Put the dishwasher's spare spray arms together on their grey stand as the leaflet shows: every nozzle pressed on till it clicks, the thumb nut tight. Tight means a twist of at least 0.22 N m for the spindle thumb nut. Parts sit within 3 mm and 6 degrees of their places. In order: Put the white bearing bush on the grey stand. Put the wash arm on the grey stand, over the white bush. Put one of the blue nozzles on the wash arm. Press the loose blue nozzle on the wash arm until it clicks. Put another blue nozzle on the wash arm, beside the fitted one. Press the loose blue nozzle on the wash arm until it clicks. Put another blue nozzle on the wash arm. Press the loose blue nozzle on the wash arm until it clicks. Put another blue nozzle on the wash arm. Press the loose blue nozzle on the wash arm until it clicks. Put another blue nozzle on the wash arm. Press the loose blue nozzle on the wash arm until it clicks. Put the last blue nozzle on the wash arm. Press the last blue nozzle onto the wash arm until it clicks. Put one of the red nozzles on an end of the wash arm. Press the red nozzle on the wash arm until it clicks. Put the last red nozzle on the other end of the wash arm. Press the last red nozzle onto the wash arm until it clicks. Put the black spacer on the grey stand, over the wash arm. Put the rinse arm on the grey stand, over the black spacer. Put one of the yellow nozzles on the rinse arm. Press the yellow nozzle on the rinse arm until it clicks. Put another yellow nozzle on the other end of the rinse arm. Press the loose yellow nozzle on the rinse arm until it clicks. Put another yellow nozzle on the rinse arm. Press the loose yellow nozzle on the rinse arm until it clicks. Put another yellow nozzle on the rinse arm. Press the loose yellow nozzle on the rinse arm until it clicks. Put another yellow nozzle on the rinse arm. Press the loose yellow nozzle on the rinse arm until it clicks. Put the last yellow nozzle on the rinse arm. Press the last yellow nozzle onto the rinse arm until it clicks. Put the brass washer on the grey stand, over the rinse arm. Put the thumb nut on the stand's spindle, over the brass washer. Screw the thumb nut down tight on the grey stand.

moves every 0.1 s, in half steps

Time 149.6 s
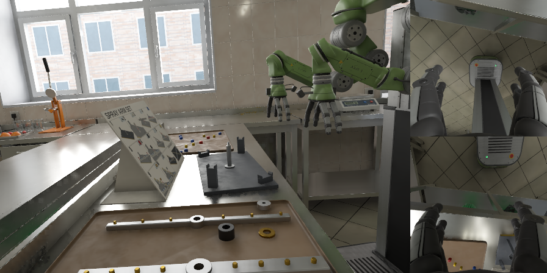C511 R588547564500600500512500401126t518426647i518574647m482574647r482426647e659512568 L605547485500600500487500599126t518574647i518426647m482426647r482574647e676512472

R502498500 L502500500t500499500i500501500m500501500r500499500
R491512509t500506500i500494500m500494500r500506500 L491506513t500494500i500506500m500506500r500494500
R476532526t500512500i500489500m500489500r500511500 L475514534t500488500i500512500m500512500r500488500
R460550543i500489500m500489500r500511500 L454522550500498502500t500488500i500512500m500512500r500488500
R449558556t500509499i500489499m500489499r500511499e463522509 L435528557499494506500t500491500i500511500m500511500r500489500e440524523
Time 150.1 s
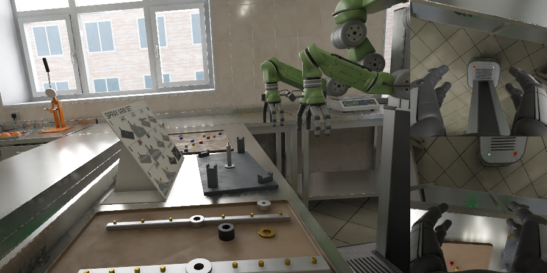C511 R581555571501600500512500401109t518438647i518563647m482563647r482437647e655517569 L597551493500600500486500599107t518562647i518438647m482438647r482562647e669515474

R444558567t500506500i500489500m500489500r500511500e481502506 L420528543499488510500t500494500i500511500m500511500r500489500e438518523
R445554574t500505500i500489500m500489500r500511500e485492509 L410522518499482516500t500495500i500511500m500511500r500489500e442514517
R447544582500498502500t500506500i500488500m500488500r500512500 L413510480498478520500t500495500i500511500m500511500r500489500
R448534590502494500500t500507500i500489500m500489500r500511500 L425498443496474522500t500494500i500511500m500511500r500489500
R452520594502490500500t500508500i500489500m500489500r500511500 L439488418494474524500t500492500i500511500m500511500r500489500
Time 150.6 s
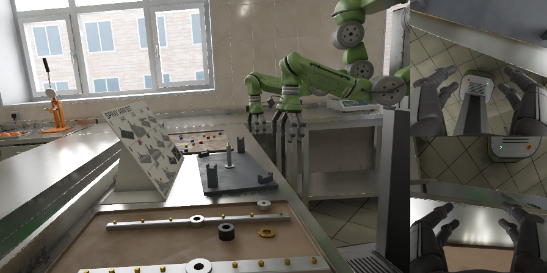C511 R566569593502600499516499401083t518447647i518546647m482546647r482454647e641516575 L574555490487599495467500595083t518553647i518454647m482454647r482546647e654519477

R457508599502486498500t500508500i500488500m500488500r500512500 L450484407494474522500t500492500i500511500m500511500r500489500
R465492601505480494500t500508500i500488500m500488500r500512500 L460482402492476519500t500491500i500512500m500512500r500488500
R471480600505472492500t500509500i500488500m500488500r500512500 L467480399492478517500t500491500i500512500m500512500r500488500
R478470592505466492500t500509500i500495500m500495500r500505500 L473480397491480515500t500491500i500505500m500505500r500495500
R485466579507464491500t500510500i500495500m500495500r500505500 L477480396491480513500t500491500i500505500m500505500r500495500
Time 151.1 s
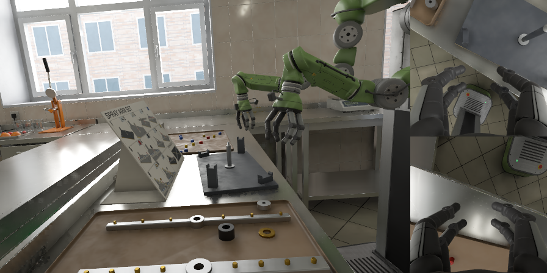C511 R558566617508600502536499407057t518459647i518532647m482532647r482468647e624507587 L564551466475596486450500587057t518541647i518468647m482468647r482532647e651521472

R493464564509464491500t500512500 L479480394491480513500t500488500r500497500
R497466554509464491500t500504499i500490498m500490498r500510498 L481478394491482513500t500496499i500510498m500510498r500490498
R498466546509464491500t500515496i500475492m500475492r500525492 L485482394491484511500t500485496i500525492m500525492r500475492
R500466542509464491500t500503500i500501500m500501500r500499500 L485480394491484511500t500498500i500502500m500502500r500498500
R503466538509464491500i500507502m500507502r500493502 L487482394491484509500t500498501i500493502m500493502r500507502
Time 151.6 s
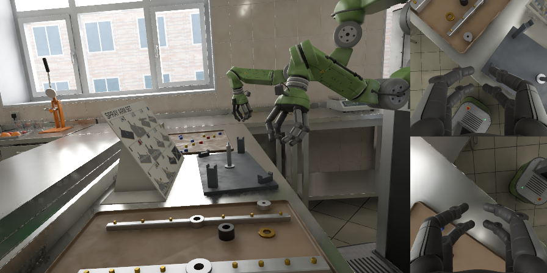C511 R556556634516598514568500426029t518474645i518519644m482519644r482481644e617497593 L558545434468591473435500576028t518526645i518482644m482482644r482518644e647521465

R503468534511464491500t500496502 L487484394491484509500i500486504m500486504
R505468531511464491500r500494501 L489484395491484509500
R506470527511464493500 L491484395491486509500
R508470525512464495500 L491486393491486507500
R510470523513464493500 L493488393491488507500
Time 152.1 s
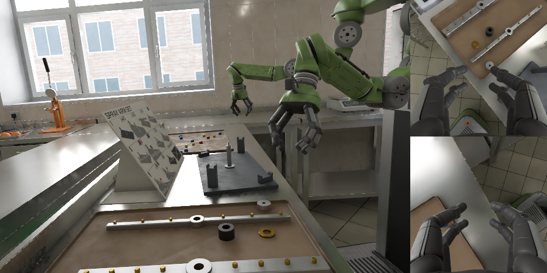C511 R557548643515594530589500454042t518471647i518529647m482529647r482471647e618493592 L554541405466586462425500567041t518529647i518471647m482471647r482529647e641518456

R510470521513464493500 L493490393491488507500
R508472521512464495500 L493494393491488507500
R510474519512464497500 L493496393491488507500
R512474519512464497500 L495500393492490505500
R513472517514464497500 L497506397494492505500
